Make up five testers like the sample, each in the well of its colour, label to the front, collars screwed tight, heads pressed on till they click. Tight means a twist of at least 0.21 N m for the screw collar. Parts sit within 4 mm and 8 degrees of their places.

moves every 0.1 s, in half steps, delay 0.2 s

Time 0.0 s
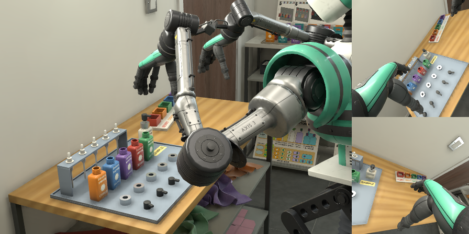C520 R525595615500600500435500576096t515488623i521606624m504606625r487607622l472604602e612577636 L488590541501600500565499424096t515512623i521394624m504394625r487393622l472396602e512597460

hold
Rm500498500
Ri498500500m500481499r500489501l500498501
Ri496500500m500456485r500458494l502476507
Ri495500500m502444462r502436467l506446496
Rm502458456r503448447l507438468
Ri498500500m502481468r502475456l504461454
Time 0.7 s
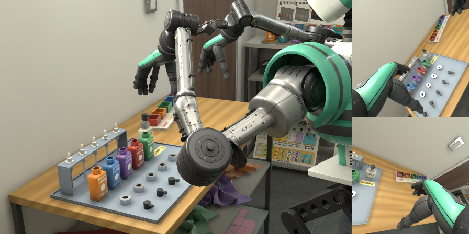C520 R526595615500600500435500576086t515488623i518605624m504573618r487578620l473590608e612577636 L488590541501600500565499424096t515512623i521394624m504394625r487393622l472396602e512597460

Rl502488462
Rm500499494l500500484
Ri500499500m500500495r500501495l501501494
R500498500t500506501i499494501
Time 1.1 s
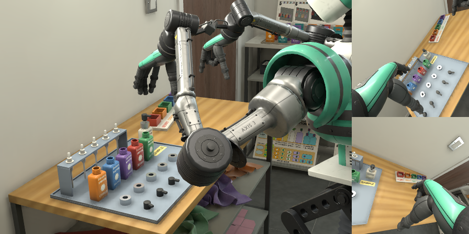C520 R526595615500600500435500576071t515488623i516605624m506543579r490539571l478539563e612577636 L488590541501600500565499424096t515512623i521394624m504394625r487393622l472396602e512597460

Rt500511501i499489501e504490503
Rt500512501i500485501
Rt500513500i500486500
Rt500513500i500487500
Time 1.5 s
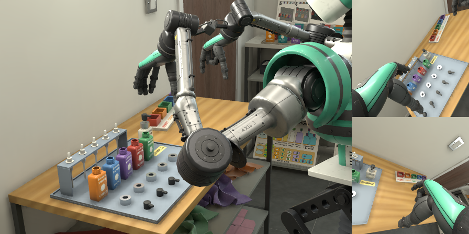C520 R525595615500600500435500576059t515496624i515596625m506543574r490540567l479539559e612576636 L487590541501600500565499424096t515512623i521394624m504394625r487393622l472396602e512597460

Rt500513500i500488500
Rt500513500i500487500
Rt500512500i500488500
Rt500510500i500495500
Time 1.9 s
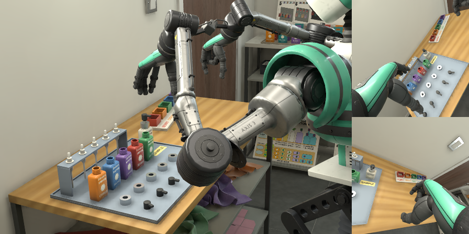C520 R525595615500600500435500576035t515511624i515579625m506543574r490540567l479539559e612575637 L487590541501600500565499424096t515512623i521394624m504394625r487393622l472396602e512597460

Rt500509500i500495500
Rt500502499i500494499r500500499 B500500501
Rt500499500i500498500 B500500505
Rt500501500i500499500 B500500514
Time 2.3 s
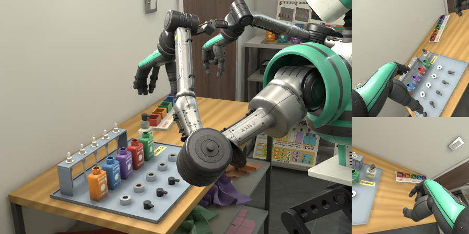C520 R525595615500600500435500576018t515523624i515571625m506543574r490540567l479539559e612575637 L487590541501600500565499424096t515512623i521394624m504394625r487393622l472396602e512597460

Rt501513498i501490498m500500498r500501498l500500499 B501500523
R500498498t500502500i500499500m500500501r500501500l500499500 B502500533
Rt500503499i500496499m500500501 B502500542
Rt499495501i499505501r500500501l500500501 B501500550
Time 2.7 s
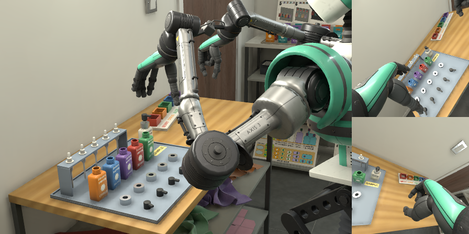C520 R521595611500600500431500573009t516529623i516564624m506543573r490540565l479539559e608575636 L487590535501600500568499427096t515512623i521394624m504394625r487393622l472396602e514597456

B502500557
B502500564
B502500570
B503500574
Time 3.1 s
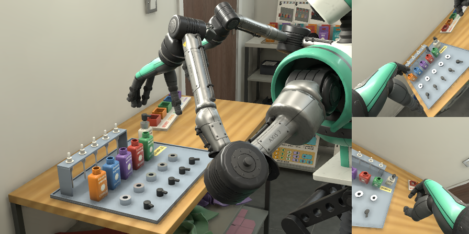C520 R509595596500600500421500561014t515526624i515567625m506543574r490541566l478539560e592575635 L487590515501600500579500439096t515512623i521394624m504394625r487393622l472396602e525597442

B503500578
B503500581
B503500583
B503500583
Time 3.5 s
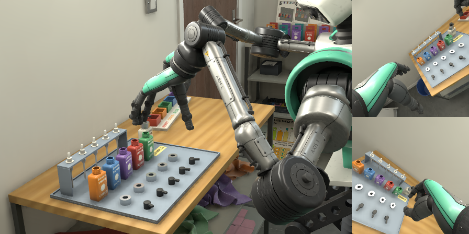C520 R496595571500600500409500542015t515525624i515568625m506543574r490541566l478539560e569575628 L492590488501600500591499458096t515512623i521394624m504394625r487393622l472396602e545597425

B502500582
L502498500 B503500580
B503500578
B503500573
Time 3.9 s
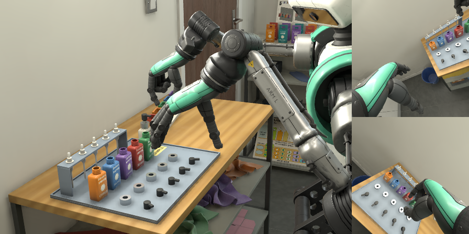C520 R489595541500600500402500519015t515525624i515568625m506543574r490541566l478539560e546575614 L506590459501600501598499481096t515512623i521394624m504394625r487393622l472396602e572597412

B502500568
B502500562
B502500555
B502500546
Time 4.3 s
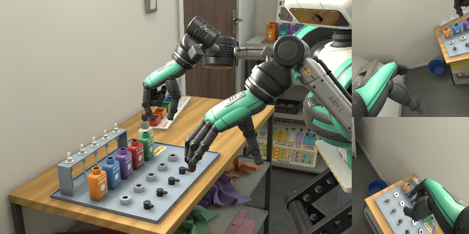C520 R488595514500600500400500498015t515525624i515568625m506543574r490541566l478539560e529575597 L522590438501600501600499502096t515512623i521394624m504394625r487393622l472396602e598597406

B501500538
B501500529
B501499520
B500500510
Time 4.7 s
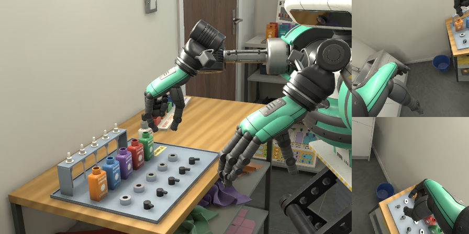C520 R491595498500600500401500485015t515525624i515568625m506543574r490541566l478539560e519575584 L534590427500600501599499515096t515512623i521394624m504394625r487393622l472396602e615597405

hold
hold
hold
hold
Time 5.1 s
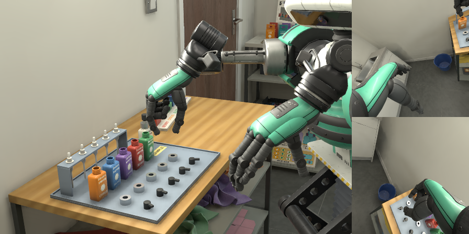C520 R492595495500600500402500482015t515525624i515568625m506543574r490541566l478539560e517575581 L537590425500600501598500518096t515512623i521394624m504394625r487393622l472396602e620597405

hold
R502500500498500498500
R505504497497500495500
R507508493494498491500e499502504
R512512490490498486500e501502508
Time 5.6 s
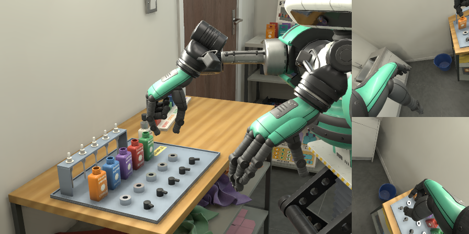C520 R492595495501600499402501482015t515525624i515568625m506543574r490541566l478539560e517575581 L537590425500600501598499518096t515512623i521394624m504394625r487393622l472396602e620597405

R517514487487498481500e500506510
R524514482482498476500e500508512
R528518481479498472500e499512514
R531514477474500467500e501514516
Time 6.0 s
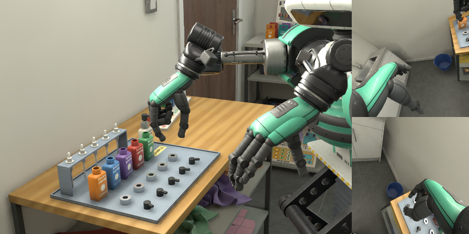C520 R496598492512599491403510480015t515525624i515568625m506543574r490541566l478539560e517576582 L537590425500600501598500518096t515512623i521394624m504394625r487393622l472396602e620597405

R537510474471502460500e501514518
R542504473468502453500e502516523
R544496472465504449500e502518523
R544482472462510444500e503518525
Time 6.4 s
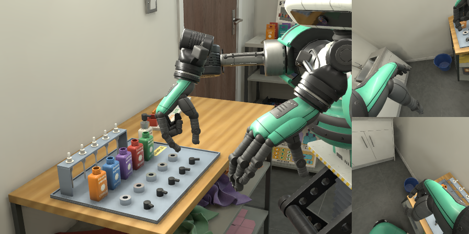C520 R504600486537589473408532476015t515525624i515568625m506543574r490541566l478539560e517579585 L537590425500600501598499518096t515512623i521394624m504394625r487393622l472396602e620597405

R542470473459514437500e503520527
R537454474458516431500e505522529
R526442478457520425500e507522530
R511428484456524421500e508522532
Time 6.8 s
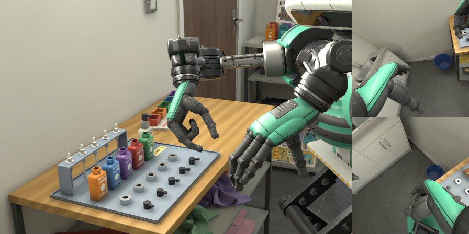C520 R514594479566555448426560470015t515525624i515568625m506543574r490541566l478539560e518582590 L537590425500600501598499518096t515512623i521394624m504394625r487393622l472396602e620597405

R491416492455528414500e508522532
R469410500456530408500e510526534
R443408512457534404500e512526533
R418412525459536401500e514524535
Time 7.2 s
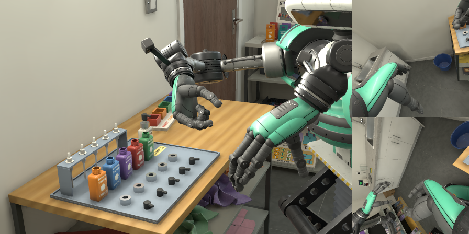C520 R516576475568492427463582457015t515525624i515568625m506543574r490541566l478539560e519587597 L537590425500600501598499518096t515512623i521394624m504394625r487393622l472396602e620597405

R393424539460538397500e516524535
R372442554461538391500e516524535
R355464569462538389500e518524536
R347492581462540387500e520524536
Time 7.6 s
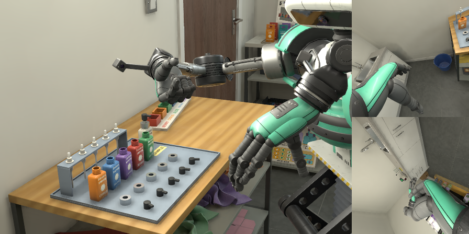C520 R495556481519436426510576436015t515525624i515568625m506543574r490541566l478539560e522591604 L537590425500600501598499518096t515512623i521394624m504394625r487393622l472396602e620597405

R345522591464538386500e520522534
R350552598465536382500e520520532
R359576604462536375500e519516530
R374592607457540368500
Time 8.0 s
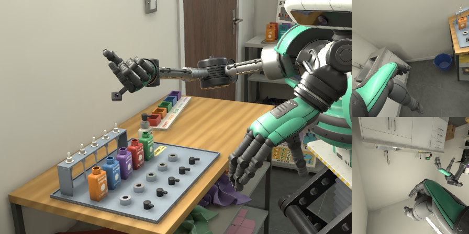C520 R459557500443435449538534414015t515525624i515568625m506543574r490541566l478539560e526595612 L537590425500600501598499518096t515512623i521394624m504394625r487393622l472396602e620597405

R397596607457542372500
R423584608458546384500e508482524
R447568608460550399500e506476523
R467556610458556411500e506474521
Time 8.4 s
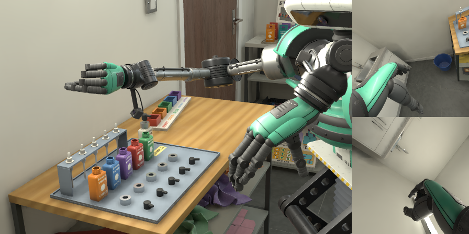C520 R432578523402503483516477404015t515525624i515568625m506543574r490541566l478539560e529596618 L537590425500600501598499518096t515512623i521394624m504394625r487393622l472396602e620597405

R481552610456560419500e506474521
R494544607457564427500e507472520
R508538601459566435500e507476518
R519530597460566444500e509478518
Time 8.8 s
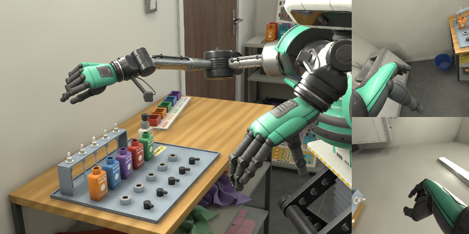C520 R427593547422562509457457421015t515525624i515568625m506543574r490541566l478539560e531591623 L537590425500600501598499518096t515512623i521394624m504394625r487393622l472396602e620597405

R526526590462566450500e507478516
R529520583465564457500e506476513
R533516575470562464500e508480514
R536512570475560469500e506484511
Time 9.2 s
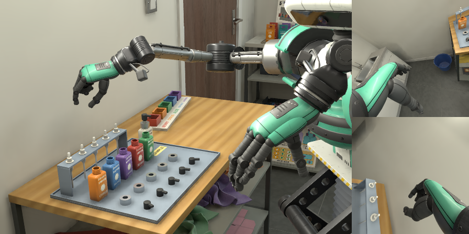C520 R432601567459590514413466465015t515525624i515568625m506543574r490541566l478539560e532586627 L537590425500600501598499518096t515512623i521394624m504394625r487393622l472396602e620597405

R537508562479556472500e504484509
R535504553482552476500e505486507
R532500547485546481500e505488507
R529498540488540486500e505490507
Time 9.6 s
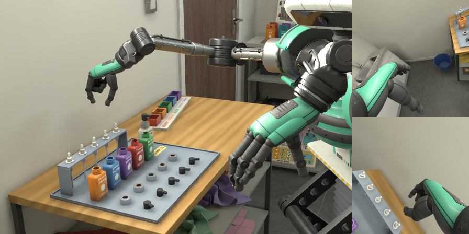C520 R441604581485599508402485509015t515525624i515568625m506543574r490541566l478539560e534583630 L537590425500600501598499518096t515512623i521394624m504394625r487393622l472396602e620597405

R524500533490534488500e503492505
R520498524494528491500e502492502
R515498519496520491500
R512498512497512493500
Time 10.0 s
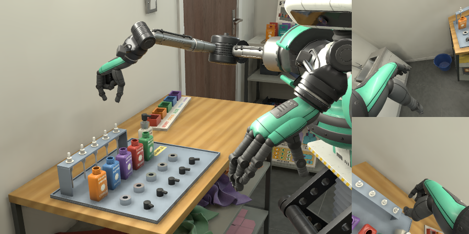C520 R447605588497600501407496537015t515525624i515568625m506543574r490541566l478539560e536581631 L537590425500600501598500518096t515512623i521394624m504394625r487393622l472396602e620597405

R505498507500506498500
hold
R500498500500500500500
hold
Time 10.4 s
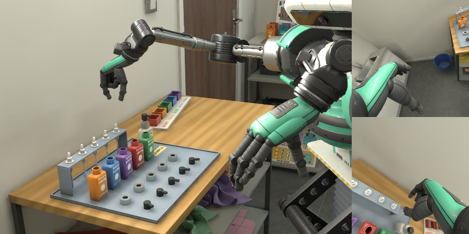C520 R449605591500600500410500544015t515525624i515568625m506543574r490541566l478539560e536580632 L537590425500600501598499518096t515512623i521394624m504394625r487393622l472396602e620597405

hold
R500500500
R500502500
R500514500
R500528498
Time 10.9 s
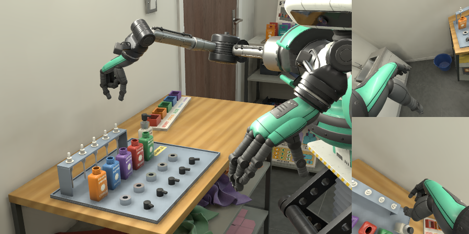C520 R449605591500600500410500544015t515525624i515568625m506543574r490541566l478539560e536580632 L537590425500600501598499518096t515512623i521394624m504394625r487393622l472396602e620597405

R500546498
R502558498
R500554500
R500542500
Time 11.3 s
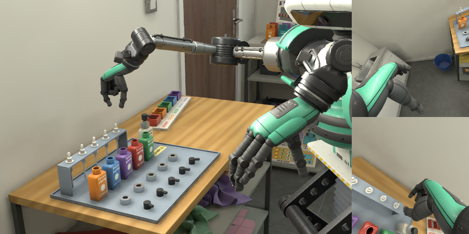C520 R449612590500600500410500544015t515525624i515568625m506543574r490541566l478539560e536582632 L537590425500600501598499518096t515512623i521394624m504394625r487393622l472396602e620597405

R500524498
hold
hold
hold
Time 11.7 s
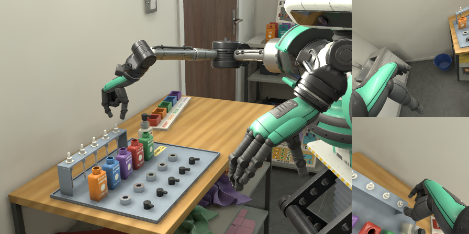C520 R449619590500600500410500544015t515525624i515568625m506543574r490541566l478539560e537585633 L537590425500600501598499518096t515512623i521394624m504394625r487393622l472396602e620597405

hold
R496512499
R493526497
R493540497
R498546500
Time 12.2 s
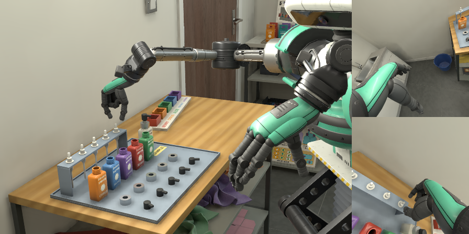C520 R448621590500600500410500544015t515525624i515568625m506543574r490541566l478539560e537586633 L537590425500600501598500518096t515512623i521394624m504394625r487393622l472396602e620597405

R500542502e504506503
R502528502
R500514500
hold
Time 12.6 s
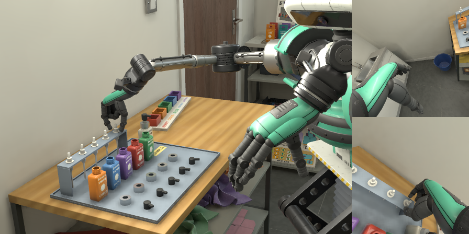C520 R448630590500600500410500544015t515525624i515568625m506543574r490541566l478539560e537588632 L537590425500600501598499518096t515512623i521394624m504394625r487393622l472396602e620597405

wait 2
R500498500
R500492498t501499500
R500490498t501499501
hold
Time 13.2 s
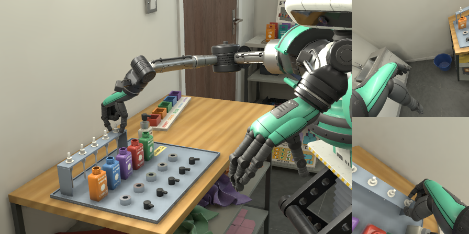C520 R448630590500600500410500545015t514526624i515568625m506543574r490541566l478539560e537588632 L537590425500600501598499518096t515512623i521394624m504394625r487393622l472396602e620597405

hold
hold
Rt500505499i500498500
R500498500t500507499i500496500
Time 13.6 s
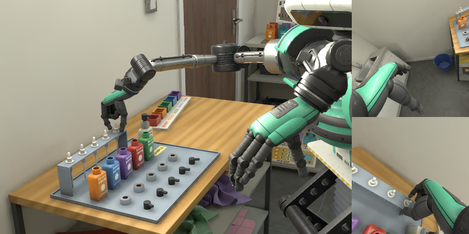C520 R448629589500600500410500544016t515524625i515568625m506543574r490541566l478539560e537588632 L537590425500600501598499518096t515512623i521394624m504394625r487393622l472396602e620597405

Ri500496500
R500500500t500504500i500496500
Rt500503500i500496500
Rt500503500i500496500
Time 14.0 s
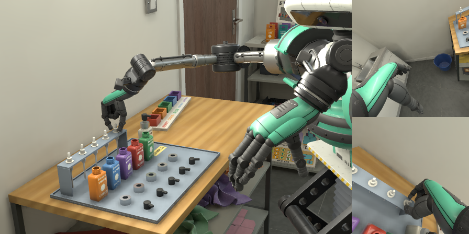C520 R448629589500600500410500544008t515531624i515565625m506543574r490541566l478539560e537588632 L537590425500600501598499518096t515512623i521394624m504394625r487393622l472396602e620597405

Rt499504500i500495500
Rt500504500i501495500
Rt500499500i501495500
Rt500502499i500498499
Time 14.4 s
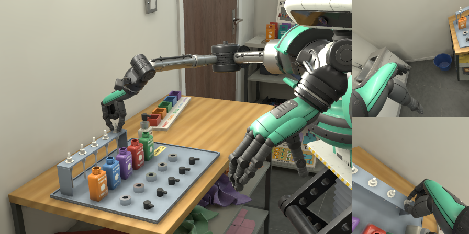C520 R448629589500600500410500544003t515534624i516560626m506543574r490541566l478539560e537588632 L537590425500600501598499518096t515512623i521394624m504394625r487393622l472396602e620597405

Rt501508497i501493497m500500498r500500499l501500499
R500496500t501515496i501490496m500500497r500500497l501500497
R502480500t501515495i502488495
R500458500i502488496m500500497r500500497l501500497
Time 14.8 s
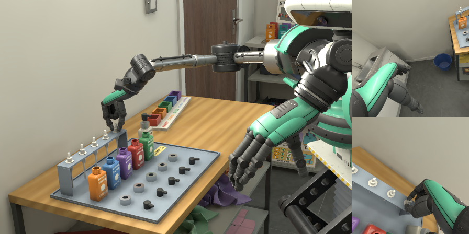C520 R448629589500600500410500544001t515534624i516558625m506543574r490541565l479539559e537588632 L537590425500600501598499518096t515512623i521394624m504394625r487393622l472396602e620597405

R500430500m500500497r500500497l501500497
R502408498t502513496m500500497
R508398499t502512496i502487495m500500497r500500497l500500498
R519402497m500500497r500500497l500500498e496464499
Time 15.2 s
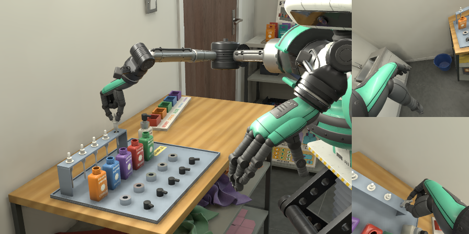C520 R448618589500600500410500544000t515536624i516558625m506544570r490540561l479539555e537586632 L537590425500600501598499518096t515512623i521394624m504394625r487393622l472396602e620597405

R546426492
R573454489m500500497r500501497l500501498
R588492488
R583520489m500500497
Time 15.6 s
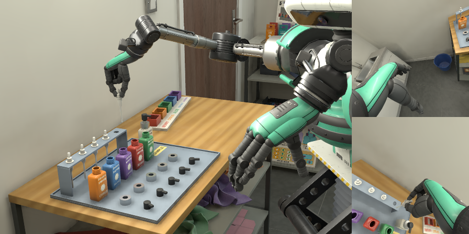C520 R455601588500600500410500544000t515536624i516558625m506544567r490540559l479539553e536579633 L537590425500600501598499518096t515512623i521394624m504394625r487393622l472396602e620597405

R561538491
R534540494m500501498r499501499l500501499
R515526497
hold
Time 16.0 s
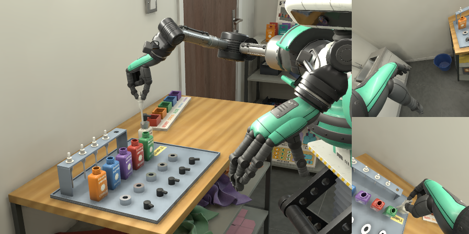C520 R470604586499600500410499544000t515536624i516558625m506544564r490541557l479540552e544580639 L537590425500600501598499518096t515512623i521394624m504394625r487393622l472396602e620597405

hold
R500500500
R500502500
R498518502
R497534504
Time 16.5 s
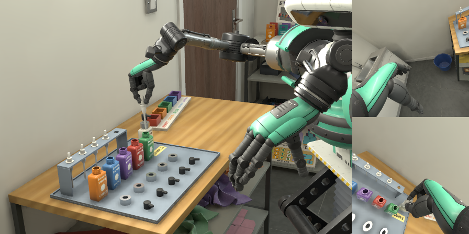C520 R471607586500600500410500544001t515536624i516558625m506545563r490542556l478541551e545581640 L537590425500600501598499518096t515512623i521394624m504394625r487393622l472396602e620597405

R500548502
R502552498
R504554499
R504550499
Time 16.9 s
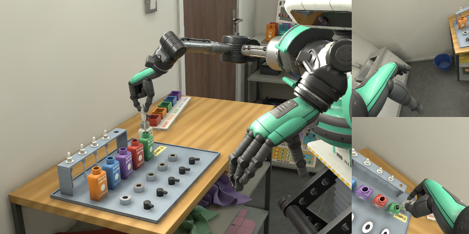C520 R470615586500600500410500544001t515536624i516558625m506545563r490542556l478541551e546582641 L537590425500600501598499518096t515512623i521394624m504394625r487393622l472396602e620597405

R502542498e507502505
R502536498
R502532498
R502530498500498500500
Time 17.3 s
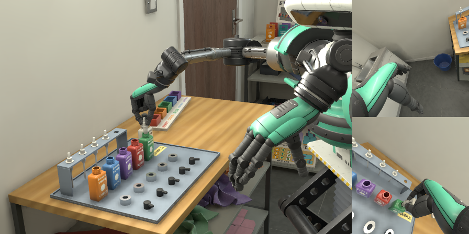C520 R471625586500600500410500544001t515536624i516558625m506545563r490542556l478541551e547585642 L537590425500600501598499518096t515512623i521394624m504394625r487393622l472396602e620597405

R500516500
hold
hold
Rt502510497i502490497r500501500
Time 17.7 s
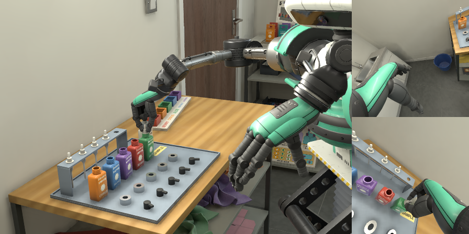C520 R471630586500600500410500544001t515536624i516558625m506545563r490542556l478541551e548586642 L537590425500600501598499518096t515512623i521394624m504394625r487393622l472396602e620597405

R500498500t500503499i500497499
Rt500499500i500501500r500499500
R500494500t500499500r500499500
R500482498t500498500i500502500
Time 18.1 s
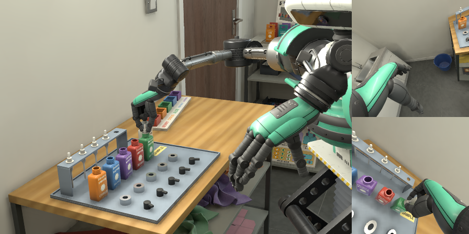C520 R471629586500600500410500544001t515535624i516558625m506545563r490542556l478541551e548586642 L537590425500600501598499518096t515512623i521394624m504394625r487393622l472396602e620597405

R498466498t500498500i500502500
R487450495500502500500t500494500i499506500m500500502r500500501l500499501
R469440492500504500500t500493500i499507500r500499502l501498503
R446446484500506500500i499506500m500499507r500499506l501498505
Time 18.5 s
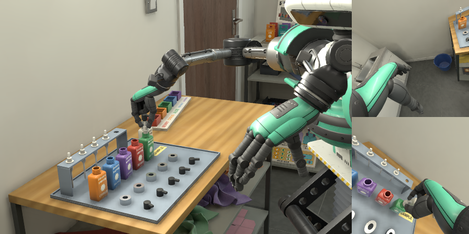C520 R471625586500600500410500544005t515532624i516561625m506545563r490541556l478541551e547585642 L537590425500600501598499518096t515512623i521394624m504394625r487393622l472396602e620597405

R427460476500506500500m500499504r500499504
R418474472502506500500i500502500m500499507r500500503
R417484474502506500500m500500505r500500502l500500502e445490437
R425508476500506502500m500500505r500500502
